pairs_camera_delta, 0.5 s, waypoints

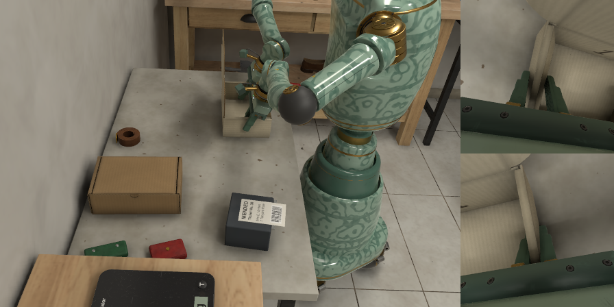R 41 -213 1681, -55 65 52, -4 -64 77, 9. L 52 -96 1495, -39 67 64, -4 -70 71, 26. Base. Camera 911, 5 -78 -63

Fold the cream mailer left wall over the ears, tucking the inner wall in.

R: position x=-2 y=+8 z=+4 rotation rx=-0.2 ry=-2.0 rz=+1.5 grip=-3 | L: position x=-12 y=+17 z=+3 rotation rx=-6.9 ry=-8.6 rz=+9.1 grip=-13 | base forward=+0 left=+0 turn_left=+0.0
